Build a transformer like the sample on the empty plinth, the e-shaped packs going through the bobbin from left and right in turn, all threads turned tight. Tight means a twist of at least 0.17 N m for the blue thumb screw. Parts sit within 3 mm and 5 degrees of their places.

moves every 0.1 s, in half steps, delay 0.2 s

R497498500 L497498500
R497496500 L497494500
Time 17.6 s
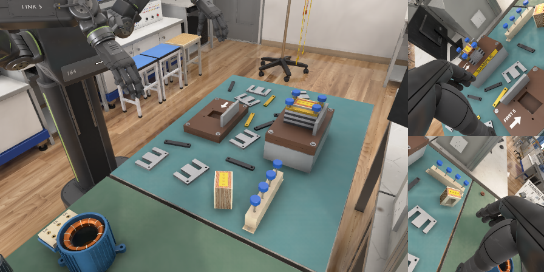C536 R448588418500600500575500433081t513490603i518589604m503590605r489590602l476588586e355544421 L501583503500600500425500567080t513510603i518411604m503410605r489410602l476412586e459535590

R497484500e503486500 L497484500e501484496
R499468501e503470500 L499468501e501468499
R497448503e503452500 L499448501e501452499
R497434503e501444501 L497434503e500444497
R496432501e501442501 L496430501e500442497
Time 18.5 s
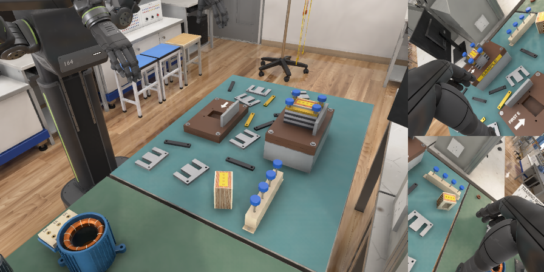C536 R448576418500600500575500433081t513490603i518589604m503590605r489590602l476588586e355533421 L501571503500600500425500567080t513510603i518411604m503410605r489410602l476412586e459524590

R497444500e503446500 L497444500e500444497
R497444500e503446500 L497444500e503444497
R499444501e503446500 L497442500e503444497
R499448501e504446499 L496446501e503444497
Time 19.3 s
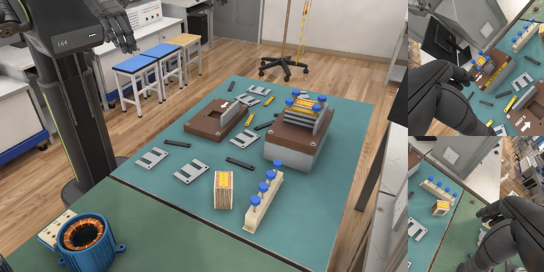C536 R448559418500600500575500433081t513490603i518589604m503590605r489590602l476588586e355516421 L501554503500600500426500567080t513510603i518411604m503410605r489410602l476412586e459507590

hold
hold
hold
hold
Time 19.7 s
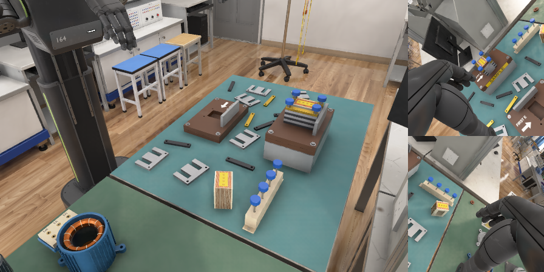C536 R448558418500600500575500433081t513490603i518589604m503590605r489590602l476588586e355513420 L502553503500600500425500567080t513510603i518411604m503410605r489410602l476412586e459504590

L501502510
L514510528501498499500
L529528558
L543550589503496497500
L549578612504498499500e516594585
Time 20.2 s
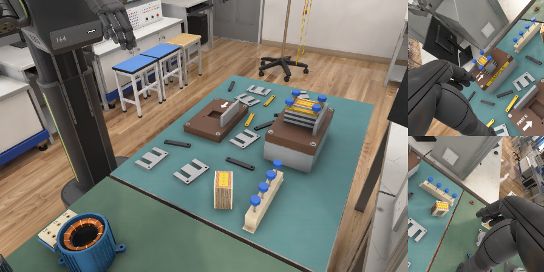C536 R448558418500600500575500433081t513490603i518589604m503590605r489590602l476588586e355513421 L503554505500600500425500566080t513510603i518411604m503410605r489410602l476412586e459505591

L546610621506500500500e519626593
L530642611506506503500e522658591
R497498500 L509666584506514506500e519678576
L481680544504524507500e518690552
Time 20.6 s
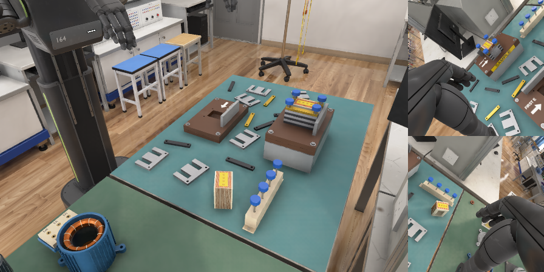C536 R448557418500600500575500433081t513490603i518589604m503590605r489590602l476588586e355513421 L511566522500600502425499566080t513510603i518411604m503410605r489410602l476412586e461518604

Re503502500 L456680501503532506500e515696524
L435666463500538503500e514690497
L421640434497540500500e511676475
L416608417494540497500
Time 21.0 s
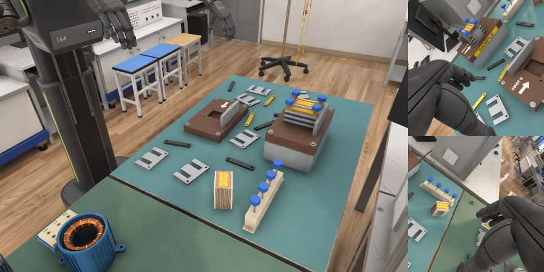C536 R448557418500600500575500433081t513490603i518589604m503590605r489590602l476588586e355514421 L510591530497600503432496573080t513510603i518411604m503410605r489410602l476412586e464547614

L421578415493538496500
L438550429494530494500
L459528453
L476512476499510499500
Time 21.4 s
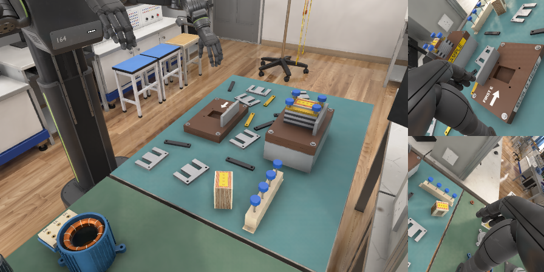C536 R448557418500600500575500433081t513490603i518589604m503590605r489590602l476588586e355514420 L497612517499600501451498587080t513510603i518411604m503410605r489410602l476412586e466572610

hold
hold
hold
hold
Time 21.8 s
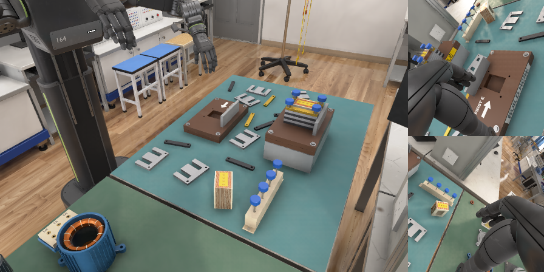C536 R448557418500600500575500433081t513490603i518589604m503590605r489590602l476588586e355514420 L493615513500600501456499590080t513510603i518411604m503410605r489410602l476412586e466579606

hold
hold
L496496501
hold
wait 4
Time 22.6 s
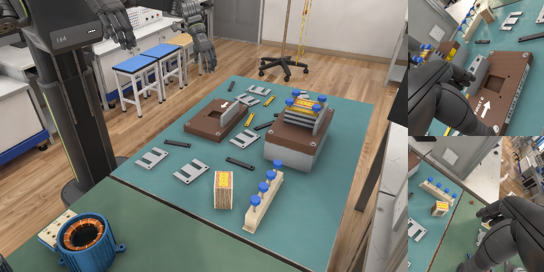C536 R448557418500600500575500433081t513490603i518589604m503590605r489590602l476588586e355514420 L493614513500600500456500590080t513510603i518411604m503410605r489410602l476412586e466579606

Li501500500r500513501l500504502
Li502500500m501500500r500537494l502524506
Lm502500500r502552471l505549493
Lr502540456l506549469
Ll504527462
Lr501503484l501506472
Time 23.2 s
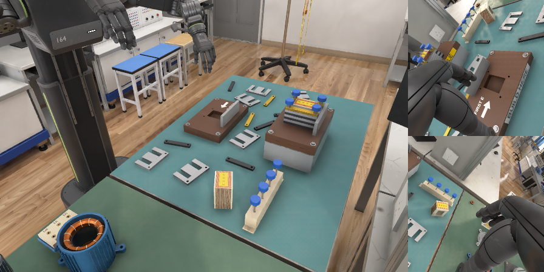C536 R448557418500600500575500433081t513490603i518589604m503590605r489590602l476588586e355514420 L493614513500600500456500590080t513510603i520411604m505410605r490458585l479452587e466579606

Ll500500491
Lr500500496l500500496
B504497502
B511490505
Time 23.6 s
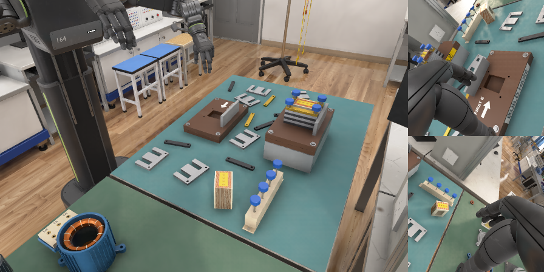C536 R448557418500600500575500433081t513490603i518589604m503590605r489590602l476588586e355514420 L493614513500600500456500590080t513511603i520411604m505410605r492467559l482468552e466579606

B520481510
L497500491500500500500 B529474514
B538467518
B544462521
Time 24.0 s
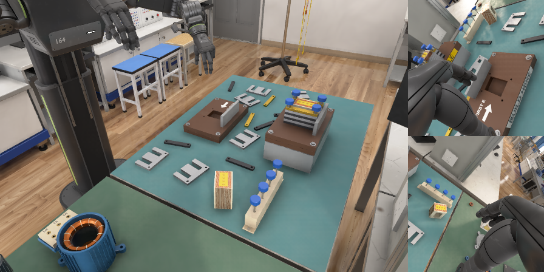C536 R451557413500600499576500435081t513490603i518589604m503590605r489590602l476588586e357514415 L494614509500600500454500589080t513511603i520411604m505410605r492467556l482467550e466580602

B548458523
B550456524
B551456524
B549457523
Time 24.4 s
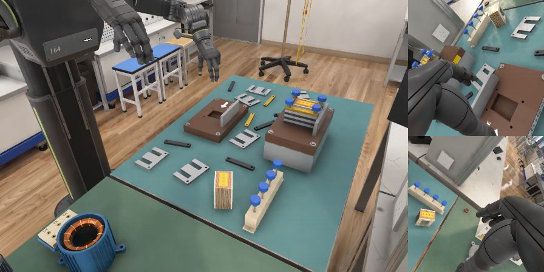C536 R462558393500600500580500440081t513490603i518589604m503590605r489590602l476588586e367514392 L499614492500600500449500586080t513511603i520411604m505410605r492467556l482467550e465580585

L499498501 B545460521
B540465519
B533472516
B524479512
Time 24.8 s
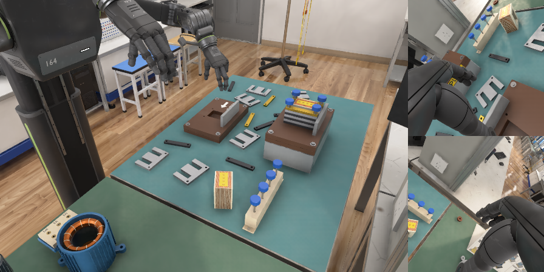C536 R474558373500600500583500445081t513490603i518589604m503590605r489590602l476588586e380514366 L505614474500600500444500583080t513511603i520411604m505410605r492467556l482467550e465579566

B514487507
hold
hold
hold
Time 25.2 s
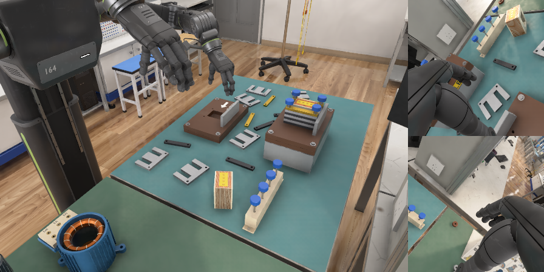C536 R480558365500600500585500448081t513490603i518589604m503590605r489590602l476588586e388513353 L508614467500600500441500581080t513511603i520411604m505410605r492467556l482467550e465579556

hold
hold
hold
hold
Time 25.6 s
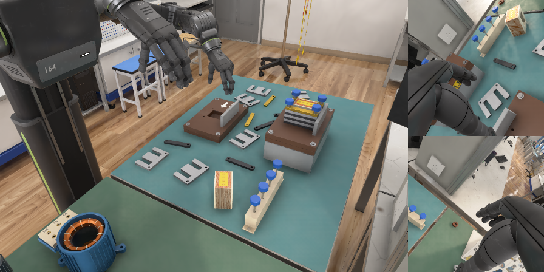C536 R480557367500600500585500447081t513490603i518589604m503590605r489590602l476588586e388513353 L508614468500600500441500581080t513511603i520411604m505410605r492467556l482467550e465579555

hold
hold
hold
hold
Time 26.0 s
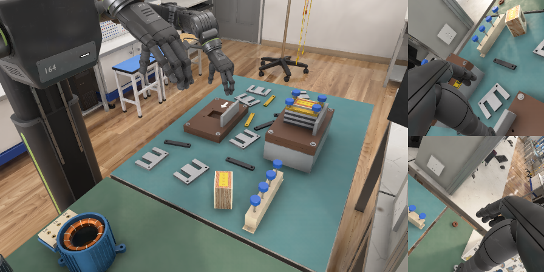C536 R480557366500600500585500447081t513490603i518589604m503590605r489590602l476588586e388514353 L508614468500600500441500581080t513511603i520411604m505410605r492467556l482467550e465579555

hold
hold
R489508497500498500500 L497500489500502500500t500499500i500503501m500501500
R479518493500496500500 L497504475500506500500t500495501i500506501m500505500
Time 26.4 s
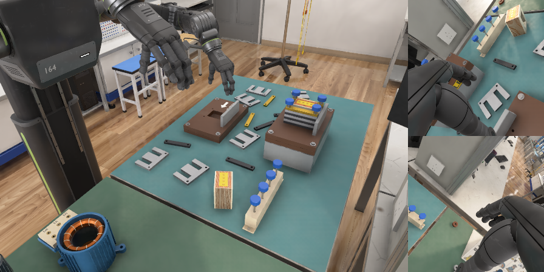C536 R480557366500600500585500447081t513490603i518589604m503590605r489590602l476588586e388514353 L508614468500600500441500581080t513511603i520411604m505410605r492467556l482467550e465579555

R461542483500492500500 L498510443500514500500t500496501i500506501
R442564473500488500500 L496516414500522500500t500495501m500505500
R421588463500484500500 L497522380500530500500t500494501m500501500e550564394
R407604457500480500500 L495526356500536500500t500489502i500503501m500503501r500500498l501500498e556556374
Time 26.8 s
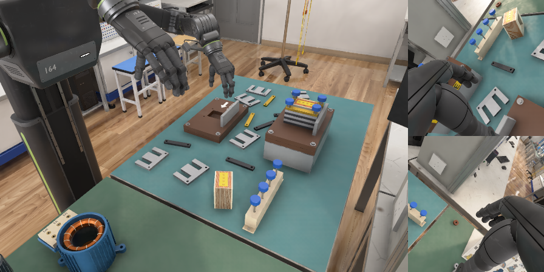C536 R477561365500600500586500450081t513490603i518589604m503590605r489590602l476588586e386515351 L508615463499600500444500583078t513507604i520417605m505415605r492467556l482467550e467583552

R398614454500478500500 L494528343500538497500t499500500i501500500m500501500r500499500l501500500e562534366
R394620455503476500500 L494530337500540497500t500503500i500499500e553528358
R391620455501476501500 L495530336499540499500t500505499r500500501l500500501
R391622455501476501500 L495530336499540499500
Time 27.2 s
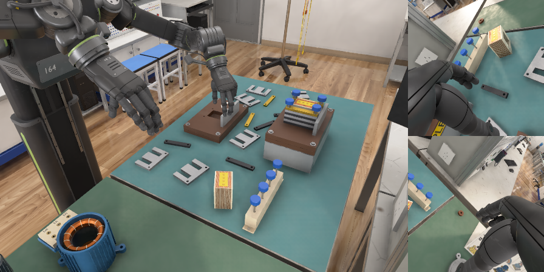C536 R463578358500600499591499459081t513490603i518589604m503590605r489590602l476588586e373524342 L508620441499600501461499592070t512501605i520419606m505417606r492466555l482467550e475592534

R391620455500476500500e384598482 L497532337499540499500
R396620457500476500500e387602494 L495532339497540497500
R403610461500478500500e394594504 L495530342497540497500
R415596466501482501500 L495530350497538497500
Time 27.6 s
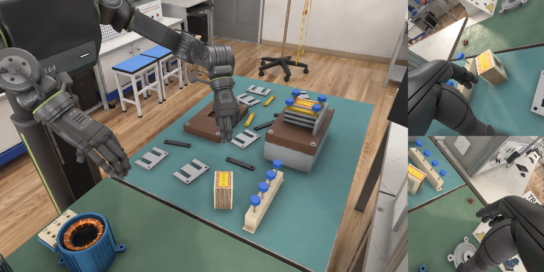C536 R446597351501600500596499472081t513490603i518589604m503590605r489590602l476588586e354538337 L508625415499600501482499598074t513504605i520417606m505417605r492466556l482467550e481596510

R434572473501486501500 L497530371497532497500
R453550481 L498532401499524499500
R473528493499494501500 L499530436499516499500
L500528466
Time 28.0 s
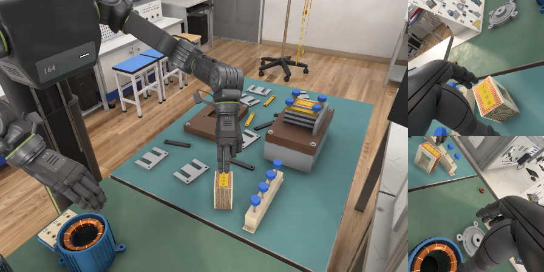C536 R434612345500600500598500481081t513490603i518589604m503590605r489590602l476588586e339551338 L507630392499600501502499600074t513504605i520417606m505417605r492466556l482467550e480594485

L500520486
R499498504500500500500
L499504501499500499500
R499498501
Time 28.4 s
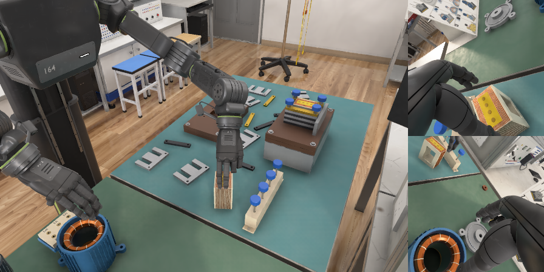C536 R431614344500600500599500483081t513490603i518589604m503590605r489590602l476588586e336553339 L507634385500600501508499600074t513504605i520417606m505417605r492466556l482467550e478592475

hold
hold
hold
hold
R500496506 L501498504
